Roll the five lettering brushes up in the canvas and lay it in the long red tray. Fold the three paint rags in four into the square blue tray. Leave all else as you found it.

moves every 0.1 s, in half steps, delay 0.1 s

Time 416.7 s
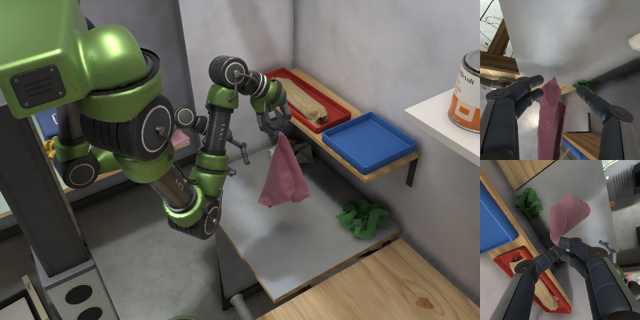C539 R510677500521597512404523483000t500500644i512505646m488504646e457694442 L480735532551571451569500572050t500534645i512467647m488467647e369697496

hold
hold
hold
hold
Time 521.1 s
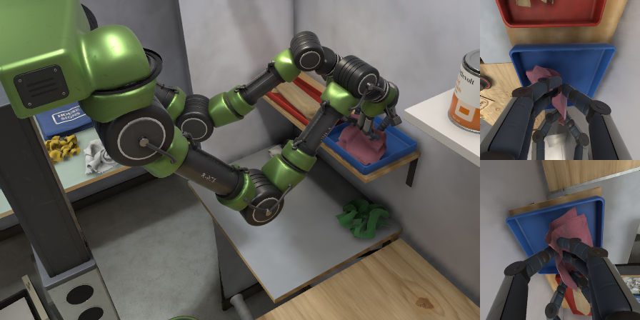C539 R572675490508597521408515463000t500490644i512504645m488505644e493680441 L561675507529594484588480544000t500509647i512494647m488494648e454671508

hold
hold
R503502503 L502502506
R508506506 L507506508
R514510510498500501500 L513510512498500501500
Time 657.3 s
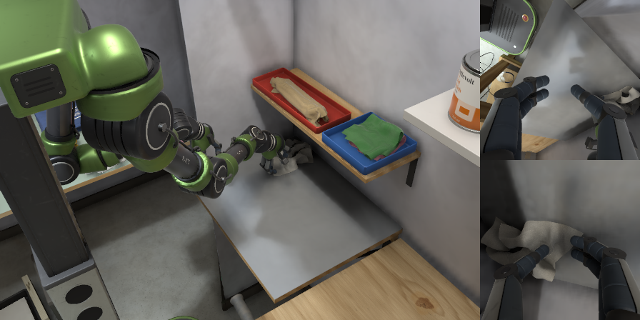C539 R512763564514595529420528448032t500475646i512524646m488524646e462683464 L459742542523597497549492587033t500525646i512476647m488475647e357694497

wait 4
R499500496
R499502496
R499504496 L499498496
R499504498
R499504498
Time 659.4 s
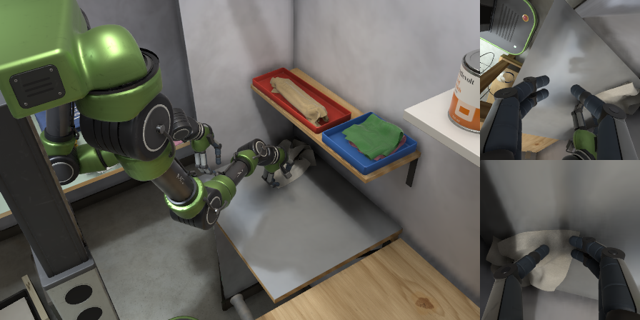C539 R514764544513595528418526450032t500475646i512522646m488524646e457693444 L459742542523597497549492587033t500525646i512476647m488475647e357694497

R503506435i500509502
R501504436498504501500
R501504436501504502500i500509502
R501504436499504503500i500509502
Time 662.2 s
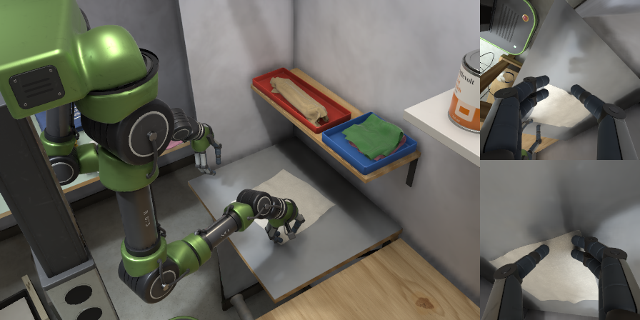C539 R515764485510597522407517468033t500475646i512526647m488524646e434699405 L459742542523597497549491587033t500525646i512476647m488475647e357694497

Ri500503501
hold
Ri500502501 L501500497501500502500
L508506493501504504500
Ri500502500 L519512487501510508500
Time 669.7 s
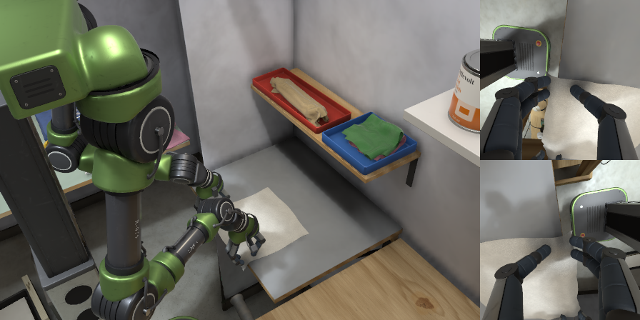C539 R484766466505600503411506455026t500479644i512521646m488522646e426693382 L457766512504600503585495553026t500522644i512479646m488479646e356694513

R477486483521498463500t500498501i500500501m500499501 L473488484524504464500t500500501i500500501m500500501
R477488483522498460500t500503500i500498500m500498500 L473490484523504462500t500497499i500503499m500503499
R478496485522498460500t500497502i500501501m500502501 L476496487522504460500t500502501i500498501m500499501
R483504489524498460500t500498501m500500501 L482502490522502460500
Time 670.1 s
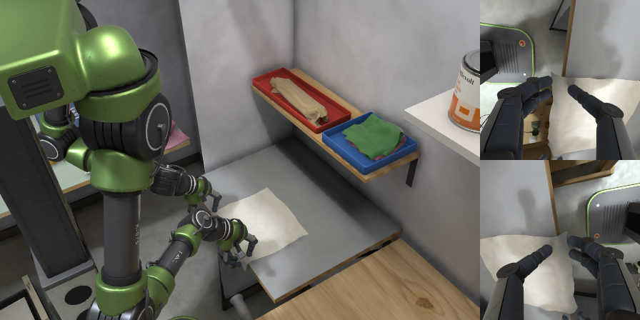C539 R481764464525596514415529456024t500480645i512520646m488521646e431688369 L453764510524596516582472549023t500520645i512481646m488480646e349690524

R487508492524498460500 L487508492524502460500
R487510494524500460500 L488510491524500460500
R487510494525500462500 L488510491524500460500
R487510494525500462500 L488510491522500460500
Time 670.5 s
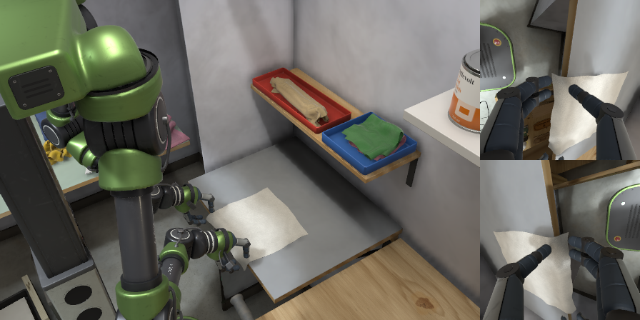C539 R479765462548584527426555462026t500478646i512521647m488521647e447686366 L451765509546584529572445543026t500522646i512479647m488479647e354690535

R487512494525500462500 L488512491522500460500
R488514496524500460500 L489514493522500460500
R490518497524500460500 L492518494522500460500
R493522498524500460500 L494522496522500460500
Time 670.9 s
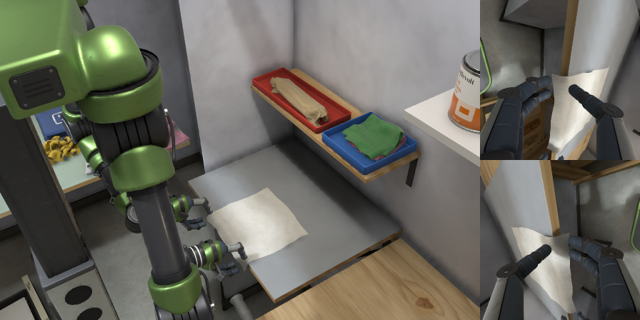C539 R477768462564567538440574470026t500478646i512521647m488521647e462689374 L450767508563567539558426534026t500522646i512479647m488479647e365692539

R497524499523500462500 L497524499523500462500
R501522502520500466500 L503522501520500466500
R511514507513500476500 L510516505515500476500
R517508511 L518508510
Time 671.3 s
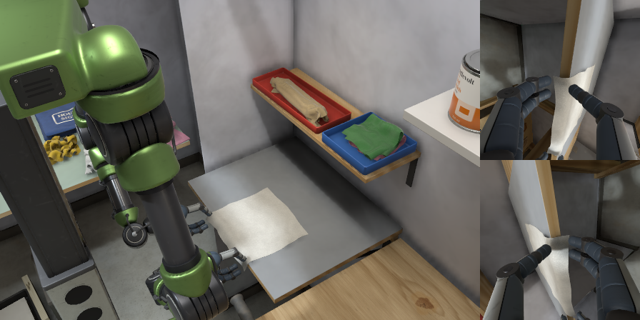C539 R478770463574551544454586478026t500478646i512521647m488521647e462694386 L451770508573552544544414527026t500522646i512479647m488479647e374695533

R521504512 L519504512
R518502510 L517502511
L511502507
hold
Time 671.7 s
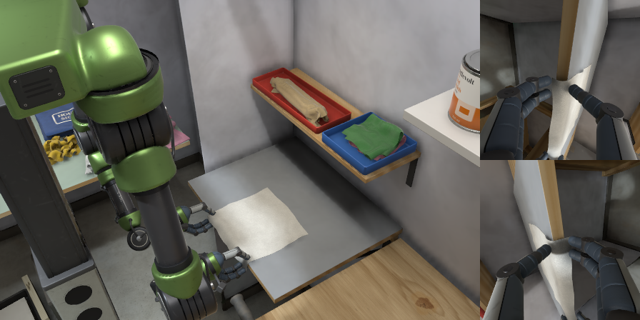C539 R481771464575549544455587479026t500478646i512521647m488521647e457694385 L454771510574549545542413525026t500522646i512479647m488479647e372696530

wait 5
R498500501
hold
hold
Rt500492500i500508500m500508500 L497500499t500508500i500492500m500492500
R497500499t500488500i500512500m500512500 L496500499t500512500i500488500m500488500
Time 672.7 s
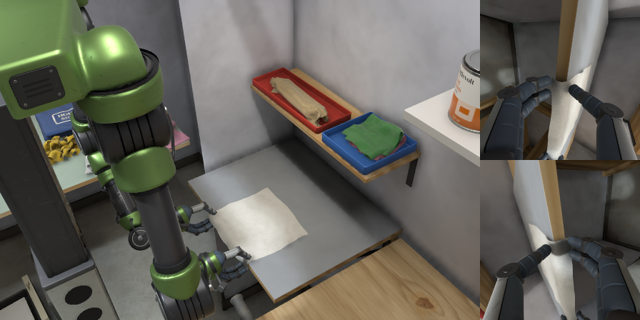C539 R481771464575549544455587479027t500478646i512521647m488521647e457694385 L454771510574550545543413525027t500522646i512478647m488479647e372696530

R495502498 L495502498
R495504498 L495504498
R497508499 L497508497
R497510499 L497510499
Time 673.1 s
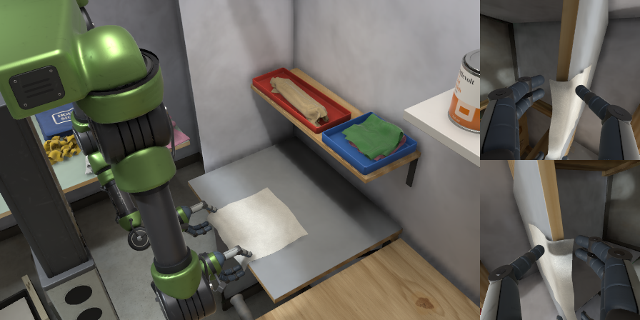C539 R481771464575550544455587479049t500466646i512533647m488532647e457694386 L453771510574550545543413525049t500534646i512467647m488468647e373696530

R500510500 L500510500
R498508501 L498508501
R500506500 L500506500
hold
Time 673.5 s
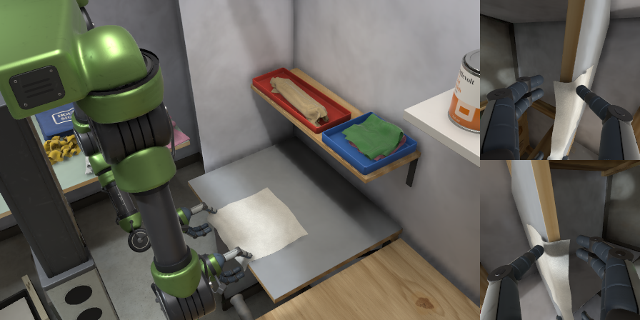C539 R481773464575549544455587479050t500466646i512533647m488533647e457695387 L453773510574550545543413525050t500534646i512467647m488467647e373696529

hold
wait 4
R498500501
R498502501 L497502499
R498504501
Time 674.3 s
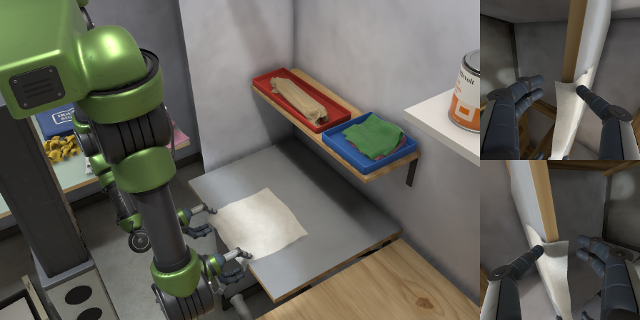C539 R481773464575550544455587479050t500466646i512533647m488533647e456695387 L453773510574550545543413525050t500534646i512467647m488467647e374696529

hold
R499504498 L500502500
R502504499 L501502502
R505504502 L503502503
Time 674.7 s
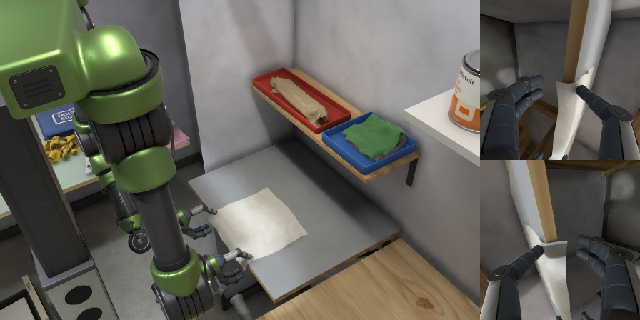C539 R481774464575549544455587479050t500466646i512533647m488533647e456695388 L453774510574550545543413525050t500534646i512467647m488467647e374697528

R508502504 L506502504
R510502505 L506502504
R510504505 L508504504
R511504507 L508502504
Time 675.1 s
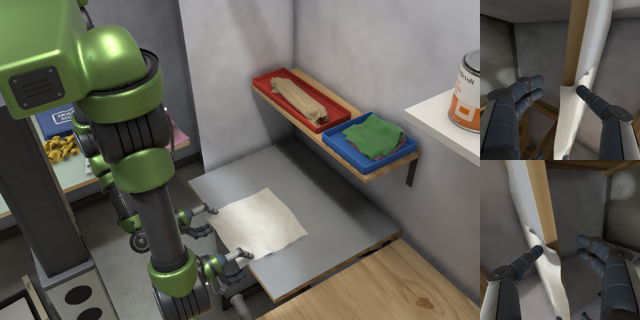C539 R482774465575549544455587479051t500465646i512533647m488533647e454695387 L454774510574550545543413525050t500534646i512467647m488467647e373697527

R508504506 L506502504
R506502504
Rt500503500
hold
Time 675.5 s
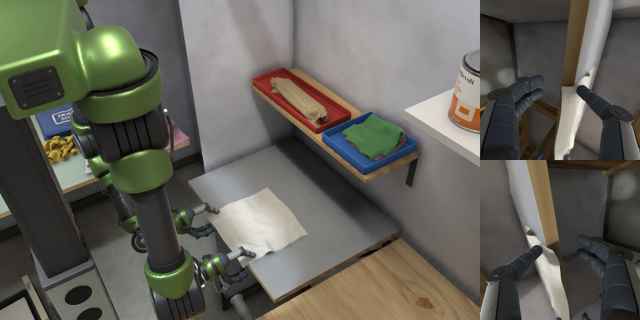C539 R483775466575549544455587479052t500464646i512533647m488533647e453695387 L455774511574549545543413525051t500535646i512467647m488467647e373697527

hold
R500496500t500504499 L502494499
R499488498 L503488501
R497480497t500504499 L503478501
R497472497 L503472501
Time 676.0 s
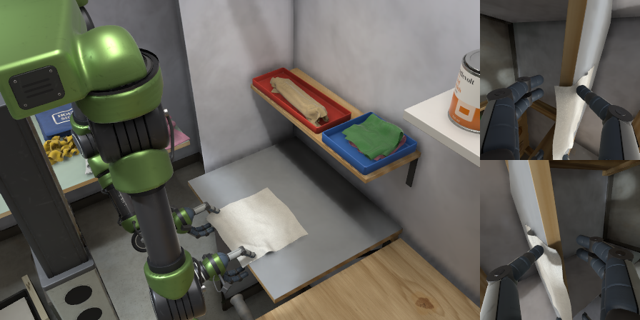C539 R483773465575550544455587479048t500468645i512533647m488533647e453695386 L455772511574550545543413525050t500534646i512467647m488467647e372696528

R497468497t500499501 L502468499
R497464499 L502466499
R497464499 L500466500
R497464499t500499500 L500466500
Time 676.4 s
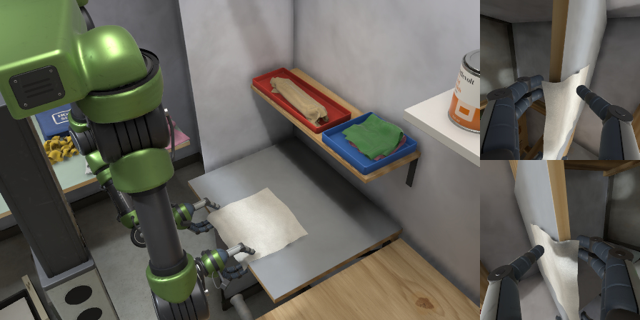C539 R483768465575550544455587479050t500466646i512533647m488533647e455693382 L456768511574550545543413526050t500534646i512467647m488467647e369695531

R499466498 L498468501
R499470498 L498470501
R500474500 L499474498
R500480500 L500480500
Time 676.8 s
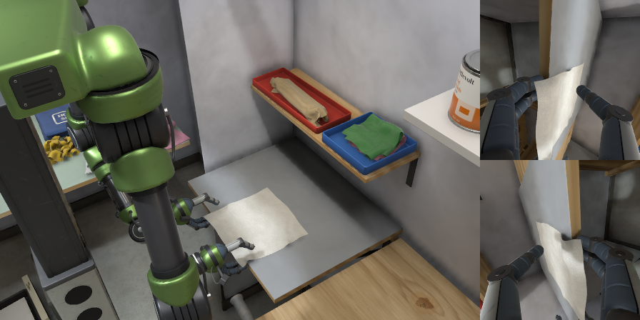C539 R483763465575550544455587479050t500466646i512533647m488533647e457692379 L456762511574550545543413526050t500534646i512467647m488467647e367694533

L500488500
R498492501
hold
hold
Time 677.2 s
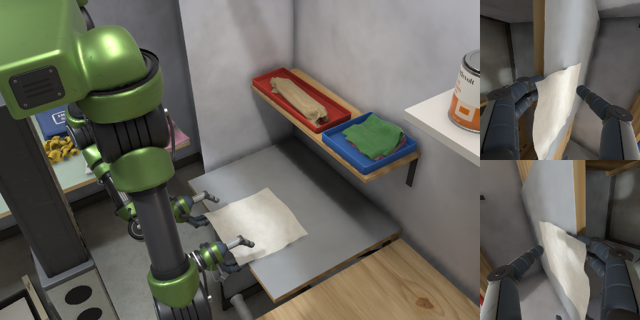C539 R483761465575550544455587479050t500466646i512533647m488533647e457691378 L456761511574550545543413525050t500534646i512467647m488467647e367694534

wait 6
Rt500505500i500495500m500494500 Lt500495500i500506500m500506500
hold
Rt500505500i500495500m500494500 Lt500495500i500506500m500506500
Rt500505500i500495500m500494500 Lt500495500i500506500m500506500
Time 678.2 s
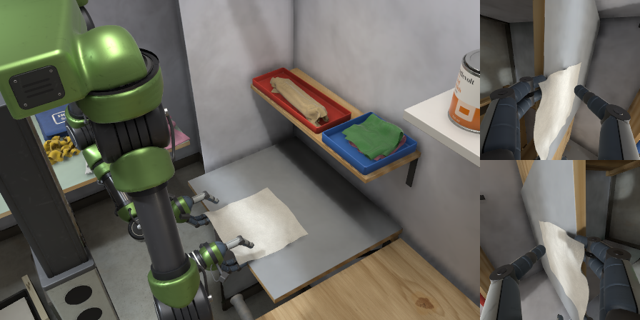C539 R483761465575549544455587479041t500470646i512529647m488528647e457691378 L456761511574550545543413525040t500530646i512472647m488472647e367694534

Rt500505500i500495500m500494500 Lt500495500i500506500m500506500
Rt500505500i500495500m500494500 Lt500495500i500506500m500506500
Rt500505500i500495500m500494500 Lt500495500i500506500m500506500
Rt500505500i500495500m500494500 Lt500495500i500506500m500506500
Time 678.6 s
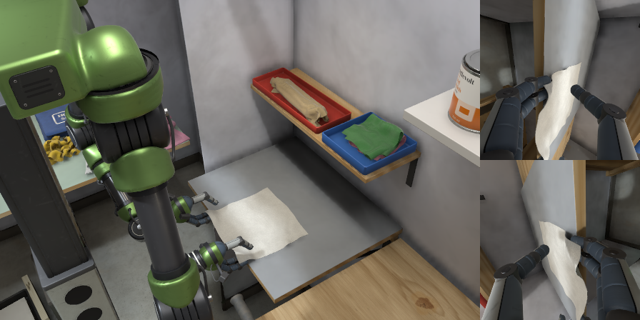C539 R483761465575549544455587479029t500476646i512523647m488521647e457691378 L456761511574550545543413525028t500524646i512479647m488479647e367694534

Rt500505500i500495500m500493500 Lt500495500i500506500m500506500
Rt500505500i500495500m500493499 Lt500495500i500506500m500506500
Rt500505500i500495500m500493499 Lt500495500i500506500m500506500
Rt500505500i500495500m500494500 Lt500495500i500506500m500506500
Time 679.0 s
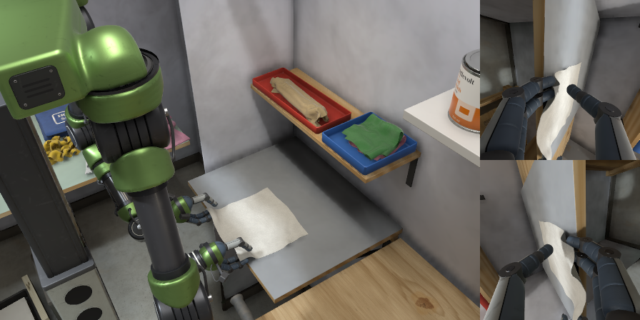C539 R483761465575549544455587479016t500482646i512517647m488513647e457691378 L456761511574550545543413525014t500518646i512486647m488486647e367694534

Rt500505500i500495500m500495500 Lt500495500i500506499m500506499
Rt500505500i500494500m500495500 Lt500495500i500507499m500507499
Rt500505500i500494500m500494500 Lt500495500i500506500m500506500
Rt500505500i500494500m500494500 Lt500495500i500505500m500505500
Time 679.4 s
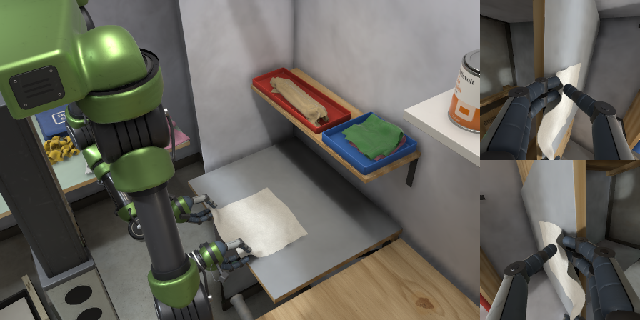C539 R483761465575549544455587479004t500488646i512511647m488507647e457691378 L456761511574550545543413525001t500512646i512493647m488493647e367694534

Rt500505500i500494500m500494500 Lt500495500i500505500m500505500
Rt500505500i500494500m500495500 Lt500495500i500506500m500505500
Rt500506499i500494499m500496499 Lt500494499
Rt500507499i500493499 Lt500497499i500502499m500503499
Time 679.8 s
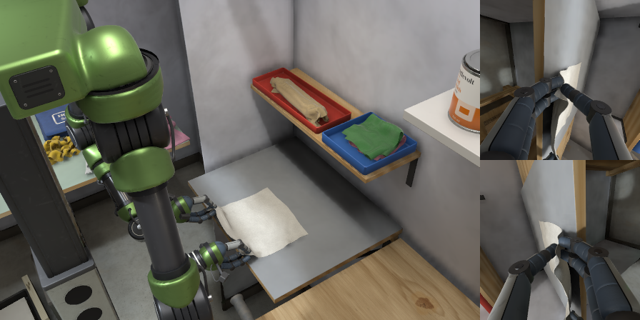C539 R483761465575549544455587479000t500492647i512505647m488504648e457691378 L456761511574550545543413525000t500509647i512497648m488495648e367694534

Rt500506497i500495498m500493497 Lt500490496i500507496m500509496
Rt500512494i500491496m500489495 Lt500485493i500512494m500513494
Rt500518490i500486493m500484492 Lt500481490i500515493m500517492
Rt500519490i500486493m500484492 Lt500481490i500514493
hold
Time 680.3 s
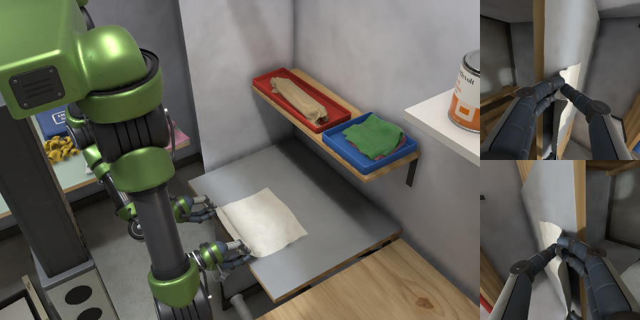C539 R483761465575549544455587479000t500493646i512504647m488503648e457691378 L456761511574550545543413525000t500508646i512500646m488496648e367694534

hold
L498500501
R497502499 L497502499
R497504499 L497504499
R497504499 L497504499
R497504499 L497504499
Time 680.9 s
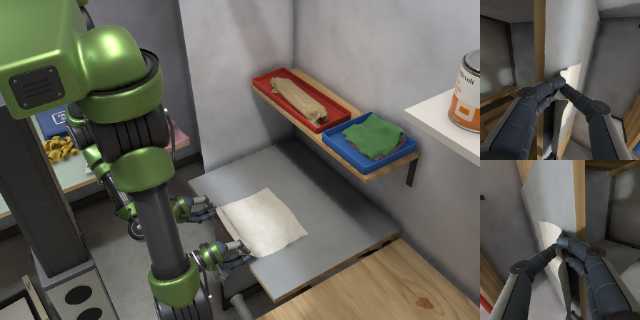C539 R483762465575549544455587479000t500493646i512503647m488503648e457691378 L456762511574550545543413525000t500508646i512500646m488495648e367694534

R497504499 L495504498
R496504499
R496504499 L495504498
R495504498
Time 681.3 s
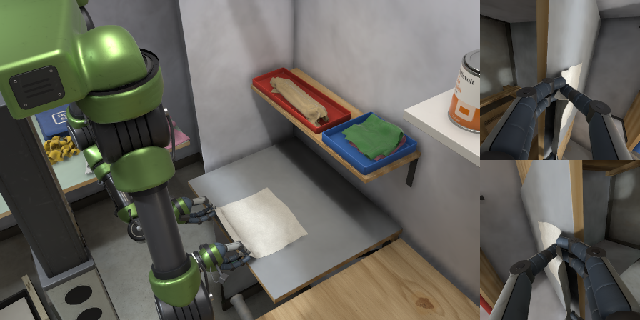C539 R482763465575549544455587479000t500493646i512503647m488503648e458692379 L455763511574550545543413525000t500508646i512500646m488495648e368694534

L497504499
R497504497 L497504499
R497504497 L496504499
L495504498
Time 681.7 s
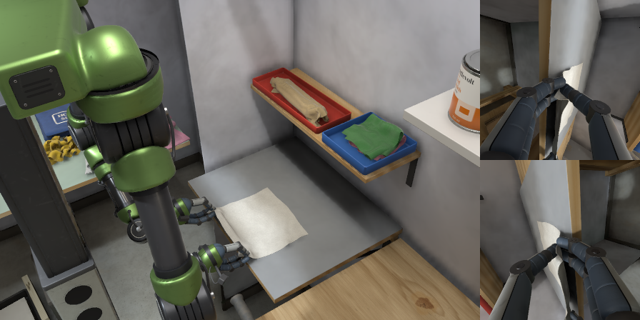C539 R482763465575549544455587479000t500493646i512503647m488503648e458692379 L455763510574550545543413525000t500508646i512500646m488495648e368694534

R497504499 L495504498
R497504499
L497502499
hold
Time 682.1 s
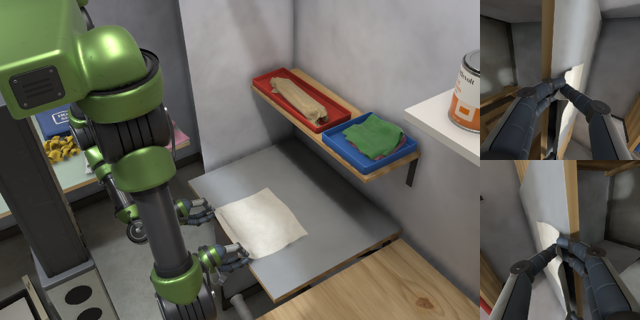C539 R482764464575549544455587479000t500493646i512503647m488503648e459692380 L454764510574550545543413525000t500508646i512500646m488495648e369694534

hold
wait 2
R503492503498500505500 L503494503496500506500
R508484506494500513500 L508486506492500513500
R514474510488500521500 L516476509488500521500
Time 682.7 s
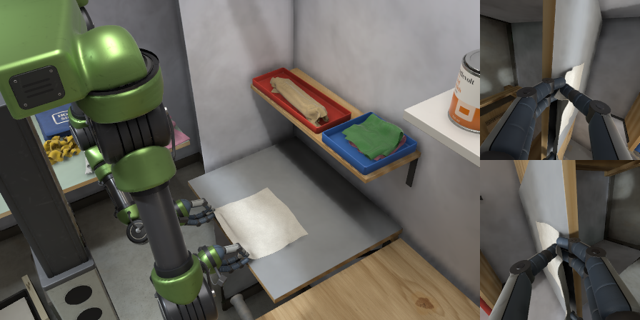C539 R482764465574551544454586478000t500493646i512503647m488503648e458691378 L455764510573551545544414526000t500508646i512500646m488495648e367694535

R519468512486500526500 L521468512486500526500
R522464514483500529500 L522464514483500529500
R522462514483500529500 L524462513481502530500
R524462513481498532500 L524462513481502530500
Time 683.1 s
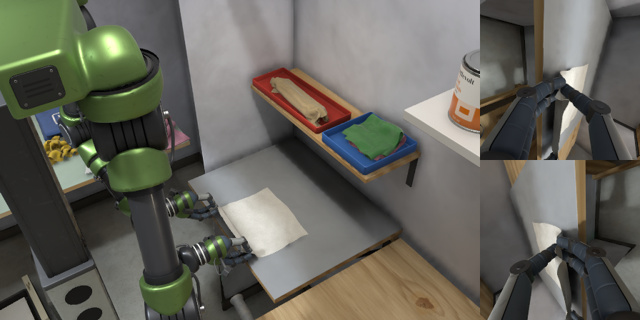C539 R485759467565566538440575471000t500493646i512503647m488503648e449688369 L458759512563567539558426534000t500508646i512500646m488495648e357691535

R524462515483498531500 L526462514481502530500
R527464518483498531500 L529464515481500530500
R530464519483500531500 L531464517481500530500
R532466519483500529500 L532466519481500530500
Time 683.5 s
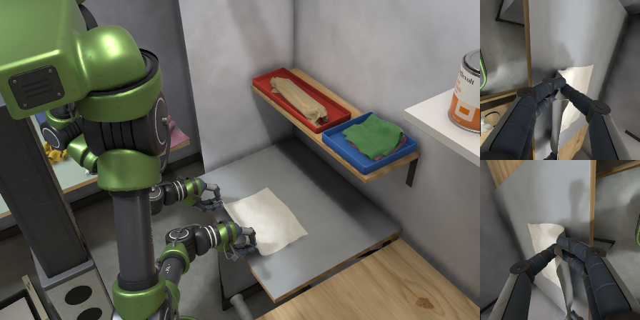C539 R489754469553579531430562464000t500493646i512503647m488503648e435687367 L462754514552579532568439540000t500508646i512500646m488495648e350690527

R534466520483500529500 L534466520481500530500
R535466522483498529500 L537466521481500530500
R538468523483498531500 L540468522481500530500
R540472524483498531500 L543472525481500530500
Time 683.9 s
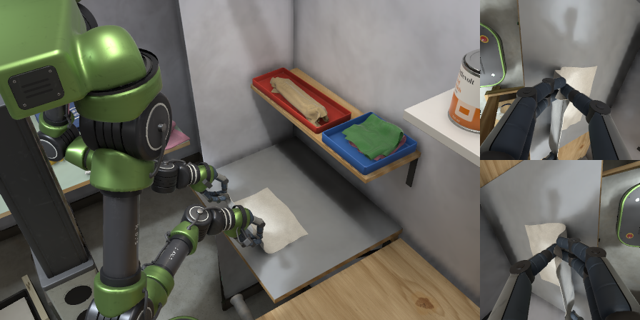C539 R494749472539589523421545459000t500493646i512503647m488503648e426690375 L467749517537590523577456547000t500508646i512500646m488495648e351692516

R543476527481498532500 L548476528481502530500
R549482532481498532500 L555482530483502529500
R554488534481498530500 L560490532483502529500
R559500536484498527500 L563502535486502526500
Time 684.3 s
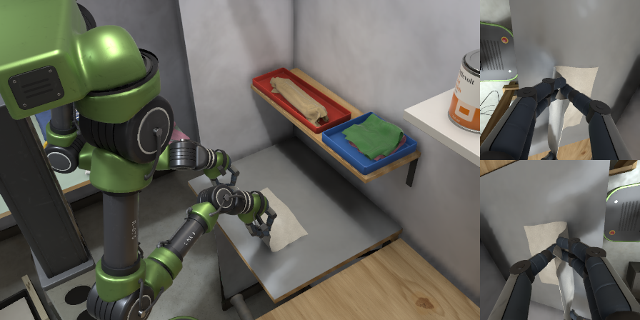C539 R502746476521597513414524455000t500493646i512503647m488503648e427695390 L475746522520597512583477550000t500508646i512500646m488495648e363697509

R561512536488498521500 L561514536488502521500
R559524535490500514500 L559524535492500513500
R555534531494500508500 L556532533494500508500
R550538529496500506500 L551538531
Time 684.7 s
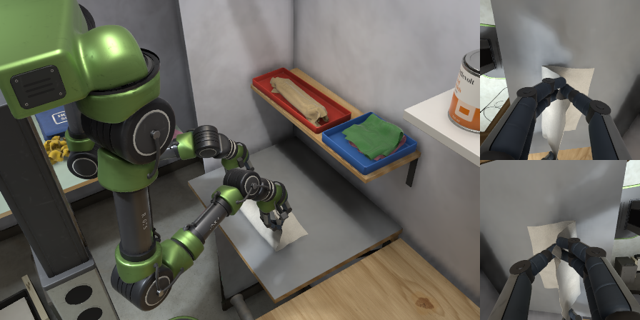C539 R510748482511599507412513454000t500493646i512503646m488503648e435699404 L484748527511599506585487551000t500508646i512500646m488495648e378699508

R548542528 L549542530499500503500
R545542527 L545544527
R542542523 L543542525
R534536520 L534536520
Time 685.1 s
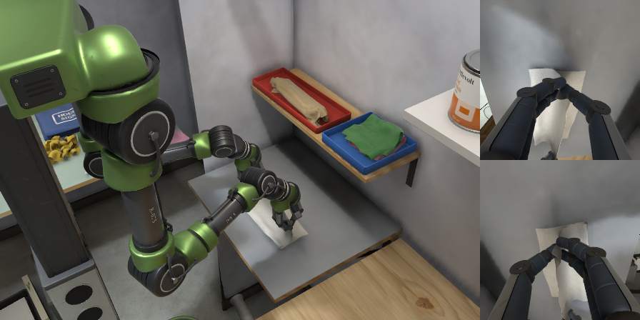C539 R518755486509599505412510453000t500493646i512503646m488503648e441700411 L492755532509599505585490551000t500508646i512500646m488495648e387700508

R526528514 L527528516
R516516509 L516516509
hold
R500502500
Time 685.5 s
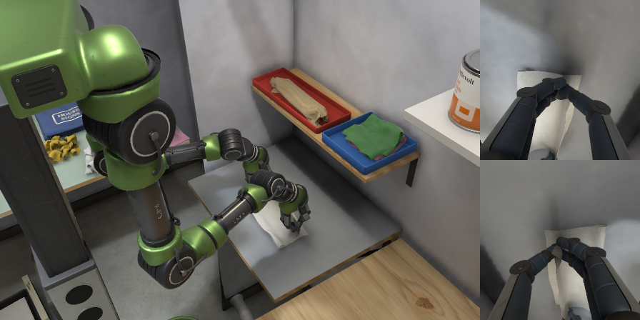C539 R523760489509599505412510453000t500493646i512503646m488503648e443700414 L497760535509599505585490551000t500508646i512500646m488495648e391699509

hold
hold
hold
L500500500
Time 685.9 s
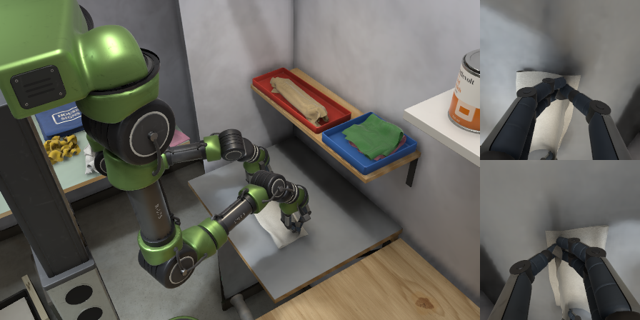C539 R523760489509599506412511453000t500493646i512503646m488503648e443700414 L497760535509599505585489551000t500508646i512500646m488495648e391699509

R501504502 L505504502
R505508502 L511508507
R508512504499500503500 L516510509499500503500
R510514503 L518512510
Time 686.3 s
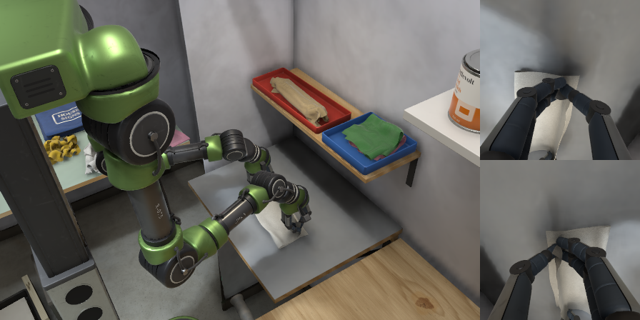C539 R524761489509599506412510453000t500493646i512503646m488503648e444700415 L498761536509599505585490551000t500508646i512500646m488495648e393699510

R508514506 L518512509
R508514504498500501500 L518512509
L511510507
hold
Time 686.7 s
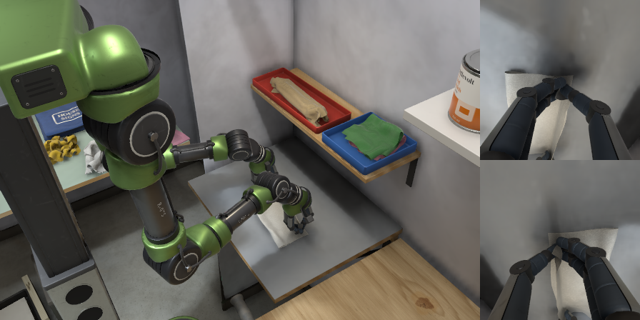C539 R525763490508600505412509453000t500493646i512503646m488503648e446699417 L501763537508600505586491551000t500508646i512500646m488495648e397699510

hold
hold
Rt500518491i500488494 L499498498t500482491i500511494m500516492
Rt500510494i500495496m500494495 Lt500490494i500503497m500508495
Rt500494498i500510499m500509498 Lt500505498i500487500m500493498
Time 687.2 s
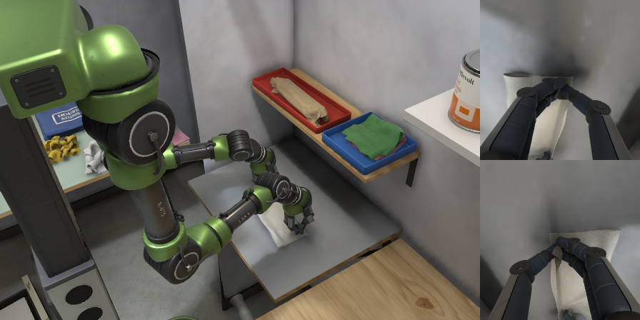C539 R525764490508600504412509453000t500493646i512503646m488503647e446699417 L502764538508600505586491551000t500508646i512500646m488495648e398699510

Rt500483499i500519500m500520499 Lt500516499i500482500m500482498
Rt500481501i500521501m500521500 Lt500518501i500479501m500480500
Rt500487501i500514501m500515501 Lt500513501i500484501m500485500
Rm500506500 Lt500505500m500494500
